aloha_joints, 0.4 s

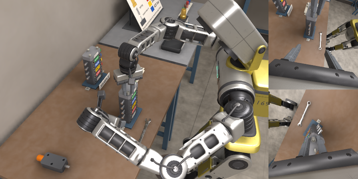R joints 102 -2 -88 65 -80 96 -56, 466 66 1066, 0 0 -100, 83 56 0, 24. L joints 72 47 -46 72 -69 106 -72, 489 244 1081, -14 -65 -75, -98 22 0, 79. Torso joints 425. Base. Camera 289 853 1856, 14 -71 -69, -98 -19 0
[1.260, 0.824, -0.807, 1.254, -1.202, 1.849, -1.252, 0.72, 1.774, -0.036, -1.533, 1.138, -1.402, 1.683, -0.973, 0.22, 0.425, 0.000, 0.000, 0.000]

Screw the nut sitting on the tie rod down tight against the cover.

[1.260, 0.824, -0.807, 1.254, -1.202, 1.849, -1.252, 0.72, 1.749, -0.035, -1.493, 1.141, -1.439, 1.705, -1.913, 0.22, 0.425, 0.000, 0.000, 0.000]
